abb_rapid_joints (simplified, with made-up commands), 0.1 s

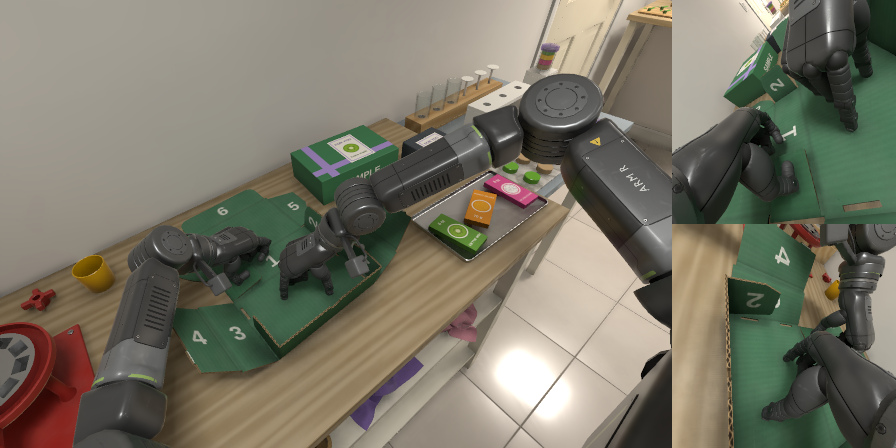R joints 114 24 -121 94 99 -29 10, 525 -6 17, 1 1 -100, 54 84 2, 51, tips 15 0 126, 14 87 128, 6 45 62, -10 42 56, -22 42 51. L joints 84 19 -76 51 112 -59 -57, 644 37 14, 7 -18 -98, -23 95 -19, 15, tips 17 -25 107, 17 -68 108, 6 -44 74, -10 -40 66, -21 -39 59. Torso joints 227. Base. Camera 167 178 585, 57 -43 -70, -63 -77 -4
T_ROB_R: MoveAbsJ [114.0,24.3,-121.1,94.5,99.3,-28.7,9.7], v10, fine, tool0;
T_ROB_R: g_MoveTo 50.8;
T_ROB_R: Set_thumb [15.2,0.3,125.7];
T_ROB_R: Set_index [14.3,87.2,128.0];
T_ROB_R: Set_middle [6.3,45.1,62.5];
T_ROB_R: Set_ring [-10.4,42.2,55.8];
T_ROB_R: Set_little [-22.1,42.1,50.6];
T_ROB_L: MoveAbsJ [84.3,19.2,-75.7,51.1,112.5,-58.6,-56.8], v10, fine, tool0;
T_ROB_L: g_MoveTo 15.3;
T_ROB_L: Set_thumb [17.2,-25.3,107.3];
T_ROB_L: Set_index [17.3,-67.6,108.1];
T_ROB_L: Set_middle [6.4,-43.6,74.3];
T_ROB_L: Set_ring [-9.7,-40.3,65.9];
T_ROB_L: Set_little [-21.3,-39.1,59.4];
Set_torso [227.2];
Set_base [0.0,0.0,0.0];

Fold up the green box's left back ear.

T_ROB_R: MoveAbsJ [112.6,24.2,-122.5,94.6,97.5,-26.9,10.4], v150, fine, tool0;
T_ROB_R: g_MoveTo 36.2;
T_ROB_R: Set_thumb [15.7,14.8,126.7];
T_ROB_R: Set_index [15.6,81.1,128.2];
T_ROB_R: Set_middle [6.3,45.1,62.4];
T_ROB_R: Set_ring [-10.6,42.4,55.7];
T_ROB_R: Set_little [-21.6,41.7,50.9];
T_ROB_L: MoveAbsJ [89.2,21.3,-79.3,53.8,110.5,-59.3,-55.7], v200, fine, tool0;
T_ROB_L: g_MoveTo 15.6;
T_ROB_L: Set_thumb [17.1,-25.2,107.3];
T_ROB_L: Set_index [17.2,-67.2,108.2];
T_ROB_L: Set_middle [6.4,-43.6,74.5];
T_ROB_L: Set_ring [-9.8,-40.4,65.4];
T_ROB_L: Set_little [-20.9,-39.1,59.0];
Set_torso [226.2];
Set_base [0.1,-0.1,0.0];
